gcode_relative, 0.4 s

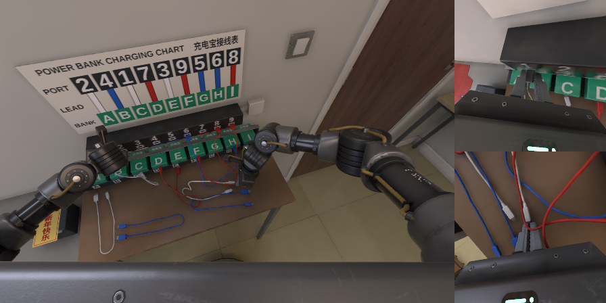R 479 -47 16, 0 24 -97, 100 -2 0, 3. L 506 429 160, 46 54 -70, 28 -84 -46, 18. Base. Head 0 56. Camera 118 -1 771, 56 0 -83, 0 -100 0

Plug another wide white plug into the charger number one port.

T1 G91 G1 X0.0 Y0.0 Z0.0 A0.0 B0.0 C0.0 S0.0
T2 G91 G1 X-9.1 Y-2.8 Z-0.1 A0.0 B0.0 C0.0 S9.6
M100 (base) 0.2 0.0 -0.1
